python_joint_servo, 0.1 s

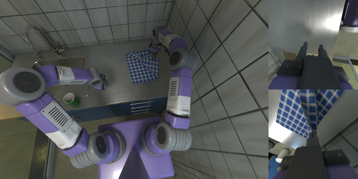R joints 10 58 9 56 -30 67 -43, 606 -248 155, 0 0 -100, 76 -65 0, 2. L joints 10 29 17 129 -77 29 -33, 422 152 147, 27 -1 -96, -93 24 -26, 41. Torso joints 308. Camera 29 -9 884, 40 -6 -91, -15 -99 0
right.servo_j([0.169, 1.013, 0.148, 0.975, -0.521, 1.176, -0.746])
right.gripper.move(0.002)
left.servo_j([0.183, 0.509, 0.291, 2.246, -1.339, 0.498, -0.571])
left.gripper.move(0.041)
torso.move(0.308)

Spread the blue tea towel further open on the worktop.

right.gripper.move(0.003)
left.servo_j([0.128, 0.596, 0.331, 2.191, -1.361, 0.528, -0.745])
